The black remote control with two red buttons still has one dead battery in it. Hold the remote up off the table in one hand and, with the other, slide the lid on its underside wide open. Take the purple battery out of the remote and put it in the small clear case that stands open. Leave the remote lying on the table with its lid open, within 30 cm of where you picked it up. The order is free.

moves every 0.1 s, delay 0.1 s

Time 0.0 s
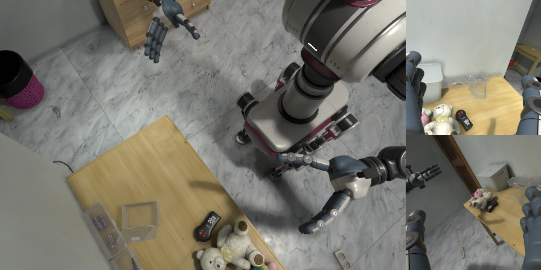C567 R480655385517507402410543488126t500425645i523574647m500574647r477574647e509647512 L550641277403507475475494597126t500576645i523426647m500426647r477426647e684647278

hold
R500503500 L499503499
R499510499501500499500e498509499 L498510499500500499500e498509498
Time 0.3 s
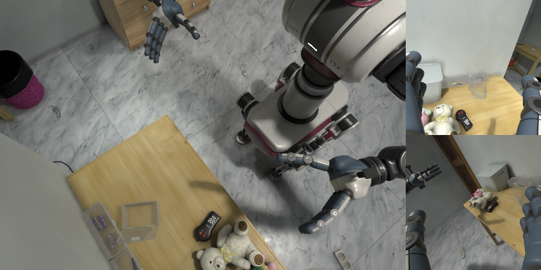C567 R480655385517507402410543488126t500425645i523574647m500574647r477574647e509647512 L550641277403507475475494597126t500576645i523426647m500426647r477426647e684647278

R498519498e497520499 L498519498501500499500e497520497
R497526498e497529499 L495529496502500498500e496529496
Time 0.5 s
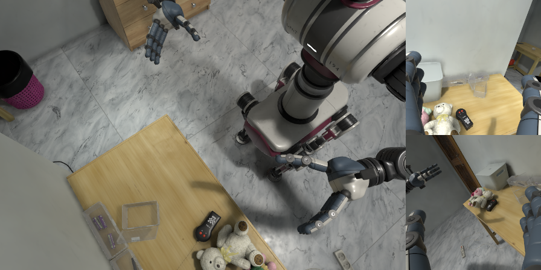C567 R480658385517508402411544488126t500425645i523574647m500574647r477574647e509648512 L550644277403508475475494597126t500576645i523426647m500426647r477426647e684648278

R498528499500500499500e498532499 L490545492503500496500e491529493
R499529500e499533500 L486560490504500494500e487526490
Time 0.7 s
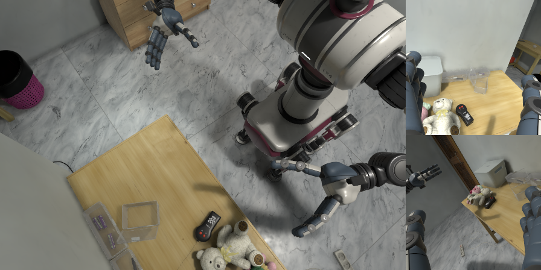C567 R479665385517508402411544488126t500425645i523574647m500574647r477574647e508654511 L548652275404510475475493596126t500576645i523426647m500426647r477426647e683654277

R499525499e499533499 L486560489505500493500e486525490
R500523499e500532499 L487557491505500493500e486525490
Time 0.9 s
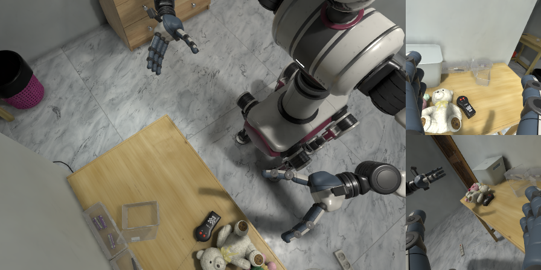C567 R479671384517508402411545489126t500425645i523574647m500574647r477574647e508661511 L545666273404516476474491596126t500576645i523426647m500426647r477426647e680659275

R501521500e501531500 L489554492505500494500e487525490
R501521501e501530499 L490556493505500494500e487524490
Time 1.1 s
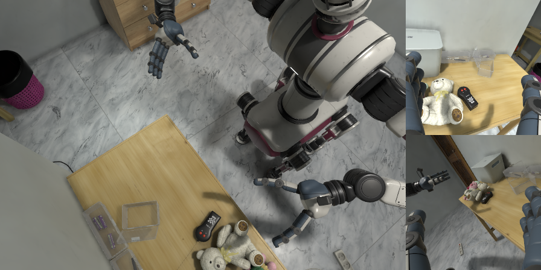C567 R479676384517508402411545489126t500425645i523574647m500574647r477574647e508668511 L543678271405522476473489596126t500576645i523426647m500426647r477426647e677665273

R500519500e501528499 L491553493505500493500e488524491
R500518501e501527499 L492551495505500493500e488524491
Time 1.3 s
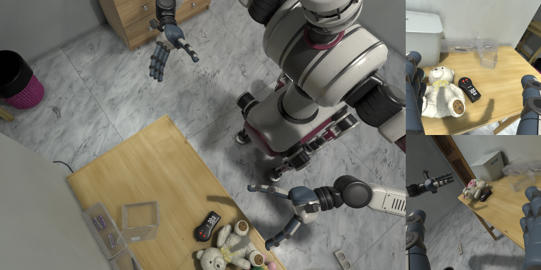C567 R479680384517508402411545489126t500425645i523574647m500574647r477574647e508675511 L541690269406527477473486595126t500576645i523426647m500426647r477426647e674670271

R501518501e502526499 L493551495505500494500e488524491
R502517501e503524500 L494552496505500494500e489524492
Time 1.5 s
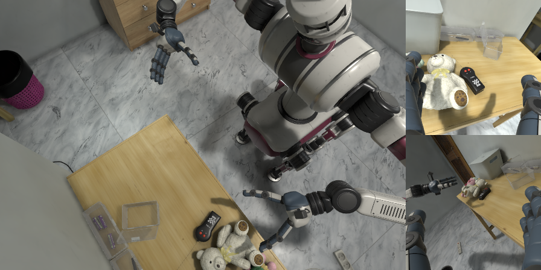C567 R479684385517508402411545489126t500425645i523574647m500574647r477574647e508680511 L539701268408533478472484595126t500576645i523426647m500426647r477426647e672675269

R502514501499500501500e503523499 L496545497504500494500e491524493
R502508502e504520500 L498530498503500496500e495522496
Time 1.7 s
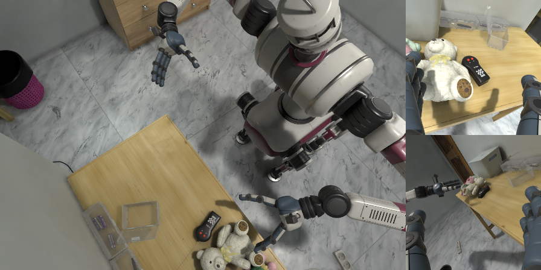C567 R479688385517508402411545489126t500425645i523574647m500574647r477574647e509686511 L538712267410538480471482594126t500576645i523426647m500426647r477426647e669680267

R502501502499499501500 L499513499e498512498
R502498501499499501500 L500503500
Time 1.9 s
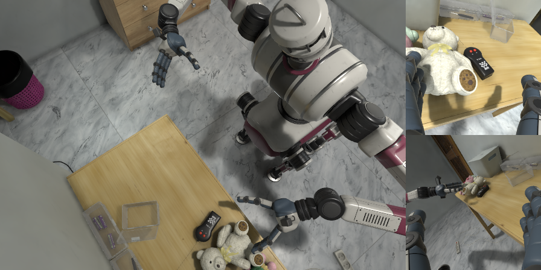C567 R480689385517508402411544488126t500425645i523574647m500574647r477574647e510690511 L537718267411540481471481594126t500576645i523426647m500426647r477426647e668685266

hold
hold
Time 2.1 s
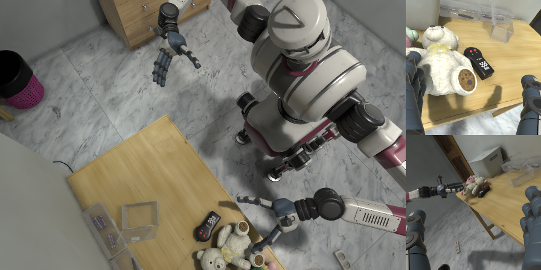C567 R480688385517507402410543487126t500425645i523574647m500574647r477574647e510691511 L538717267410540480471481594126t500576645i523426647m500426647r477426647e668686266

hold
hold
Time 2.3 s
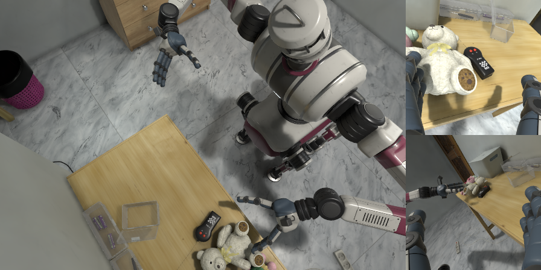C567 R480689385517507402411543487126t500425645i523574647m500574647r477574647e510691511 L537717267410540480471481594126t500576645i523426647m500426647r477426647e668686266

Ri500504498r500504498
Ri500513494r500513494
Ri500518490r500518490
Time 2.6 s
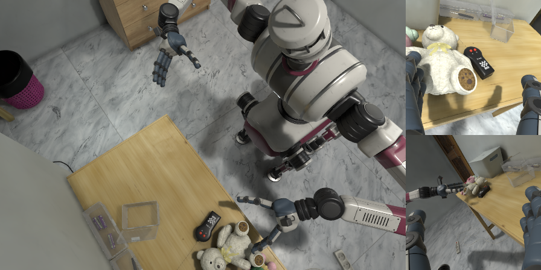C567 R480689385517507402411543487126t500425645i523574646m500574647r477574646e510691511 L538717267410540480471481594126t500576645i523426647m500426647r477426647e668686266

Ri500523485r500523485
Ri500516489r500516489
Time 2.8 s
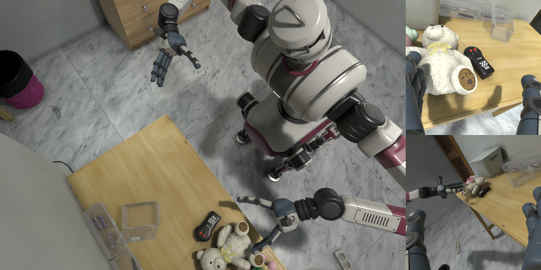C567 R480689385517507402411543487126t500425645i523585642m500574647r477585642e510691511 L537718267410540480471481594126t500576645i523426647m500426647r477426647e668686266

Ri500511492r500511492
hold
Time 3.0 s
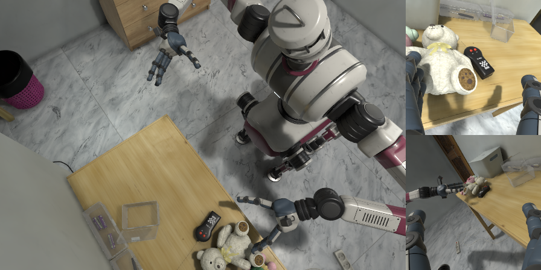C567 R480689385517507402411543487126t500424645i523598633m500574647r477598633e510691511 L537718267410540480471481594126t500576645i523426647m500426647r477426647e668686266

hold
R490492496497503498500t500503500m500497500 L497495497502499498500t500496500i500504500m500504500r500504500
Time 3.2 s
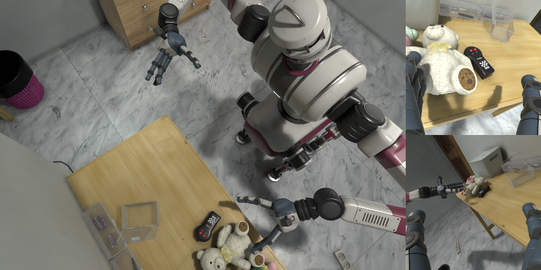C567 R480689385517507402411543487126t500424645i523602630m500574647r477602630e510691511 L537718267410540480471481594126t500576645i523426647m500426647r477426647e668686266

R479481492495506496500t500512500m500489500 L493488493504497495500t500488500i500512500m500512500r500512500
R469471489493508494500m500489500 L487480489507494492500t500488500i500512500m500512500r500512500
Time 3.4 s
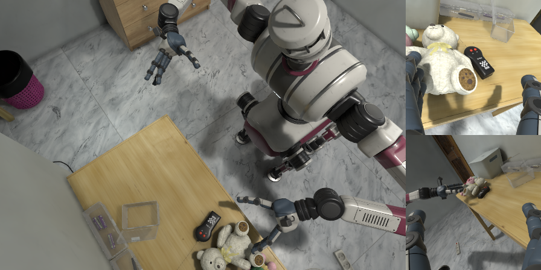C567 R478687385516505401411544488126t500425645i523602629m500573647r477602629e509691510 L537717267411541480470480593126t500575645i523427647m500427647r477427647e667686265

R463464487491510492500t500510499m500489499 L483475488509492488500t500490500i500511500m500511500r500511500
R457461486490512490500t500508499m500490499 L480475489511490485500t500493500i500511500m500511500r500511500
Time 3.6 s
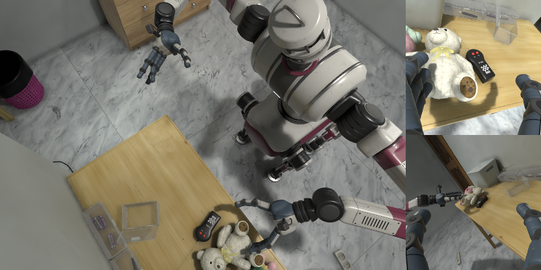C567 R472681382510500401412547491113t500434646i523602629m500564647r477602629e506690509 L535713264414547479465477591112t500566645i523437647m500437647r477437647e663683262

R455459487489513488500t500507500m500489500 L478479493512489483500t500494500i500511500m500511500r500511500e451472481
R454458488489513487500t500506500m500488500 L477487499512488482500t500494500i500511500m500511500r500511500e444471484
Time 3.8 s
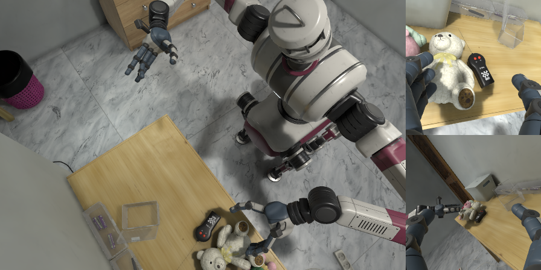C567 R463673379502493400415552495102t500438645i523602629m500558647r477602629e501688506 L531708262421558477456474586102t500562646i523443647m500443647r477442647e654676258

R454458488490513487500t500506500m500490500 L477496505511488482500t500493500i500510500m500510500r500510500
R453457488490514486500t500507500m500495500 L479502511510488482500t500492499i500504500m500504500r500504500
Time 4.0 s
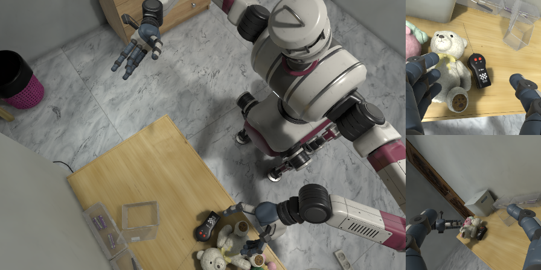C567 R453663377492485401420560498092t500442645i523602629m500551647r477602629e496686502 L526705261432569477446473580091t500558646i523450647m500450647r477449647e643671255

R454457488489514484500t500508500m500497500 L481507516509489482500t500491499i500504500m500504500r500504500
R454458488490514482500t500509500m500498500 L482513519508491483500t500491500
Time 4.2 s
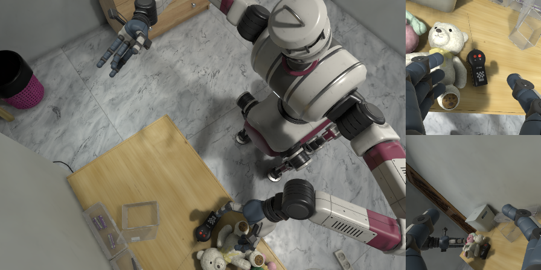C567 R443654374481480404426568500083t500445645i523602629m500546646r477602629e491682498 L522705263444579477436475572083t500555646i523454647m500454647r477454647e630664253

R454460488491513480500t500501500m500492500 L484518519506492486500t500495501i500505500m500505500r500505500
R462465489492512481500t500511500i500496503m500477497r500496503 L487524515504494489500t500499500i500501500m500501500r500501500
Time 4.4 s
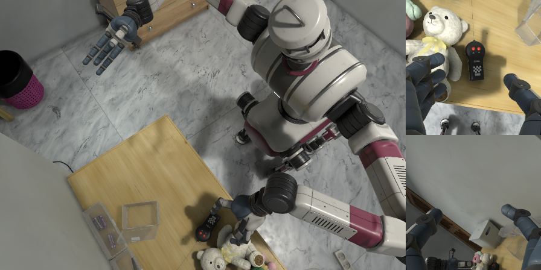C567 R432645371469476408436577502078t500450645i523602629m500545647r477602629e486678494 L518708267456587479428480566077t500550645i523455647m500455647r477455647e619659254

R471472490494509482500t500503499i500500499m500501500r500500499 L489526509503497493500
R480480492496507487500t500503499i500501499r500501499 L492525504502499497500t500489499i500505500m500505500r500505500
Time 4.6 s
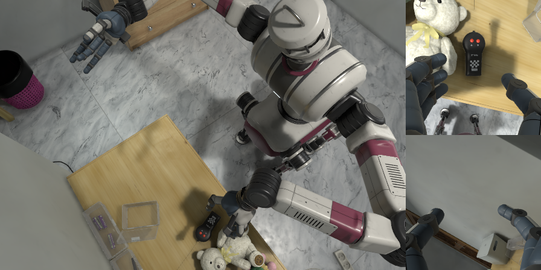C567 R424638368458476412447585502068t500451645i523601630m500536646r477601630e481674488 L515713271465591480423484562073t500548646i523457647m500457647r477457647e610658255

R487487494497505491500 L495521501500499499500t500497500i500499500m500499500r500499500
R493494498 L498512500t500495500i500502500m500502500r500502500
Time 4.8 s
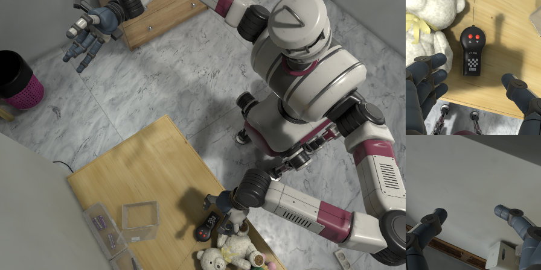C567 R419633367452478415457590502067t500455645i523601630m500539646r477601630e479671485 L514718272468593481422486561071t500546645i523458647m500458647r477458647e606659255

L499504500500500500500t500502500i500497500m500497500r500497500
hold
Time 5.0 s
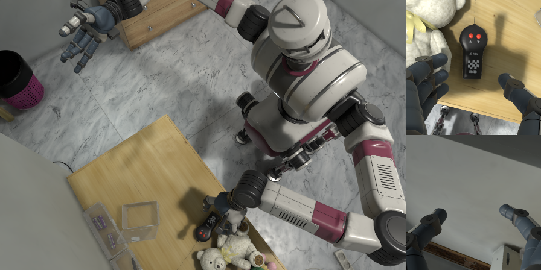C567 R417632366449479416460592501071t500455645i523603629m500543647r477603629e478670483 L513721272469593480421486560067t500543645i523458647m500458647r477458647e605660255

hold
L496510499504500493500t500496500i500504500m500504500r500504500
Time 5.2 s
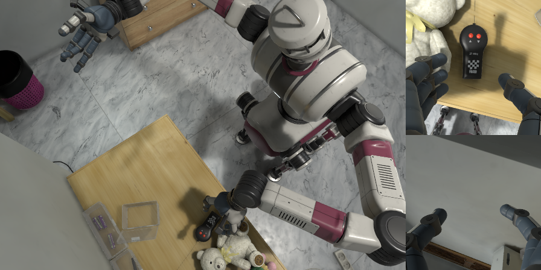C567 R417632366449479416460592501072t500455645i523603629m500544647r477603629e478670483 L513721272468593480422486561069t500544645i523457647m500457647r477457647e605660255

L492520498508500486500
L490524498510501483500i500505500m500505500r500505500
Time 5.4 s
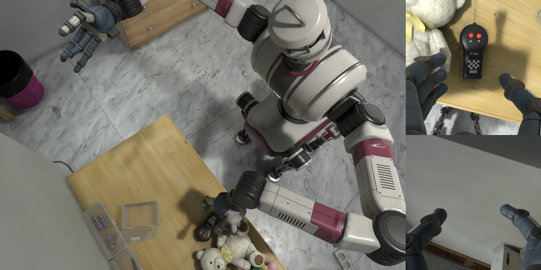C567 R417632366449479416460592501072t500455645i523602629m500544647r477603629e478670483 L513723272472594482421488560069t500544645i523457647m500457647r477457647e603660255

L491523498509501484500t500495500i500505500m500505500r500505500
L494521498507500487500t500495500i500505500m500505500r500505500
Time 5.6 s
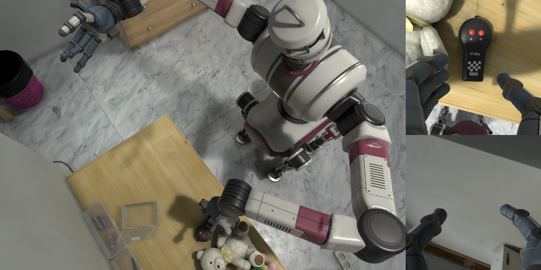C567 R417632366449479416460592501072t500455645i523602629m500544647r477603629e478670483 L511728271484598490420493560063t500541645i523461647m500461647r477461647e596662256

R500500500 L496519499504500491500t500495500i500505500m500505500r500505500
L497514499502500496500t500495500i500505500m500505500r500505500
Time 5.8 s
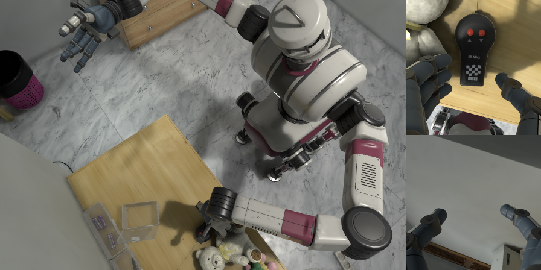C567 R417632366449479416460592501072t500455645i523602629m500544647r477602629e478670483 L509733271494600495420498560057t500539645i523464647m500464647r477464647e590664258

L499511500t500495500i500505500m500505500r500505500
L500507500500500500500t500494500i500505500m500506500r500506500
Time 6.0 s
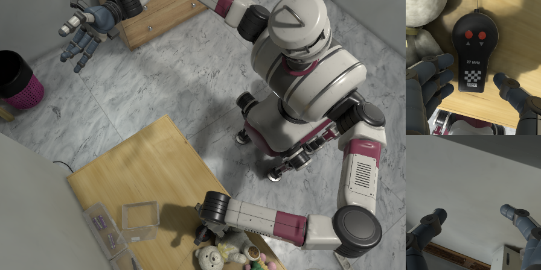C567 R417632366449479416460592501072t500455645i523602629m500544647r477602629e478670483 L509736271498600497420500560052t500536645i523467647m500466647r477466647e587666258

L500505500t500494500i500506500m500506500r500506500
L500503499t500494500i500506500m500506500r500506500
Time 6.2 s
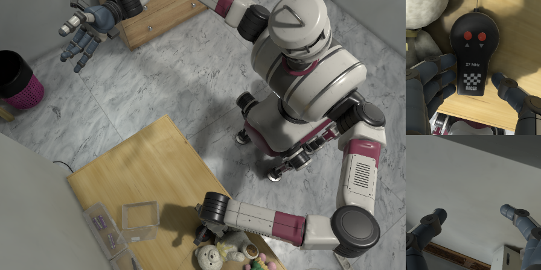C567 R417632366449479416460592501072t500455645i523602629m500544647r477602629e478670483 L509738271498600497420500560046t500533645i523470647m500469647r477470647e587666258

Lt500494500i500506500m500506500r500506500
L500501500t500494500i500506500m500506500r500506500
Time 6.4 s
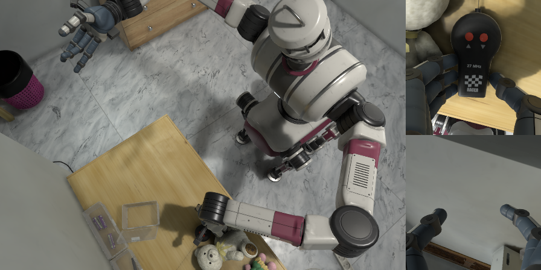C567 R417632366449479416460592501072t500455645i523602629m500544647r477602629e478670483 L509738271499600497420501560039t500530645i523473647m500473647r477473647e587667258

Lt500498499i500501499m500501499r500501499
Lt500485496i500508498m500508498r500508498
